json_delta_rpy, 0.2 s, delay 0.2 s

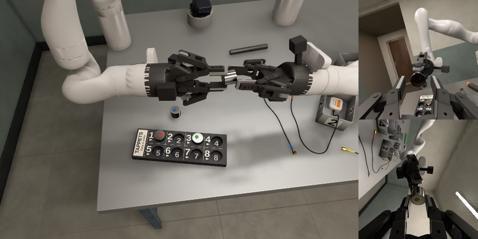R 508 -81 231, 24 97 8, -26 -2 97, 30. L 512 -24 228, -5 -98 21, -97 0 -26, 52. Camera 845 -200 634, -53 5 -85, 17 99 -4

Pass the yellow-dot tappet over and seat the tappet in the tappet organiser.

{"right": {"position": {"x": 0.9, "y": -9.9, "z": -3.1}, "rotation": {"roll": -2.4, "pitch": -1.3, "yaw": 1.4}, "grip": 0.00}, "left": {"position": {"x": -2.2, "y": 26.4, "z": 1.3}}}
